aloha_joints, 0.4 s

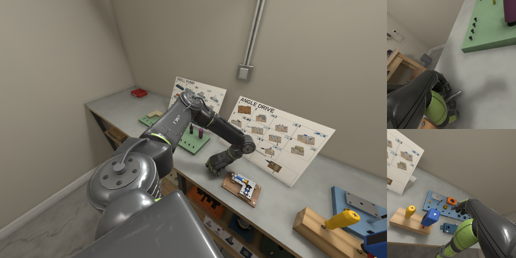R joints 92 51 -64 120 -109 99 -117, 457 -192 314, 0 0 -100, 100 0 0, 96, tips 15 -12 123, 21 106 124, 4 106 125, -13 107 122, -28 104 102. L joints 88 43 -121 89 99 -93 -166, 385 319 0, -1 0 -100, 86 -52 -1, 9, tips 18 -30 106, 18 -64 108, 7 -43 74, -10 -40 66, -22 -40 59. Torso joints 455. Base. Head 55 40. Camera 72 70 594, 44 63 -64, 82 -57 0
[1.534, 0.743, -2.115, 1.560, 1.723, -1.630, -2.901, 0.09, 0.018, -0.030, 0.106, 0.018, -0.064, 0.108, 0.007, -0.043, 0.074, -0.010, -0.040, 0.066, -0.022, -0.040, 0.059, 1.607, 0.898, -1.110, 2.101, -1.907, 1.721, -2.050, 1.00, 0.015, -0.012, 0.123, 0.021, 0.106, 0.124, 0.004, 0.106, 0.125, -0.013, 0.107, 0.122, -0.028, 0.104, 0.102, 0.455, 0.000, 0.000, 0.000, 0.963, 0.697]

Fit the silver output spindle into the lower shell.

[1.530, 0.737, -2.109, 1.596, 1.726, -1.627, -2.857, 0.10, 0.018, -0.030, 0.106, 0.018, -0.065, 0.108, 0.006, -0.043, 0.074, -0.010, -0.040, 0.066, -0.021, -0.039, 0.059, 1.607, 0.898, -1.110, 2.101, -1.907, 1.721, -2.050, 1.00, 0.015, -0.012, 0.123, 0.021, 0.106, 0.124, 0.004, 0.106, 0.125, -0.013, 0.107, 0.122, -0.028, 0.104, 0.102, 0.455, 0.000, 0.000, 0.000, 0.962, 0.697]
